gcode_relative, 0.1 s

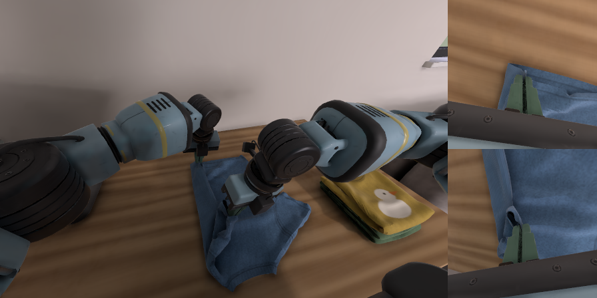R 418 -99 828, 13 32 -94, 16 -94 -30, 2. L 652 -45 804, 26 12 -96, 1 -99 -12, 3. Base. Head -16 38. Camera 242 -24 1166, 76 -21 -62, -27 -96 0

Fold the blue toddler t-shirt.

T1 G91 G1 X0.5 Y-3.4 Z-7.1 A1.0 B0.2 C1.1 S1.7
T2 G91 G1 X0.1 Y-1.3 Z-2.3 A0.3 B-0.5 C0.0 S2.5
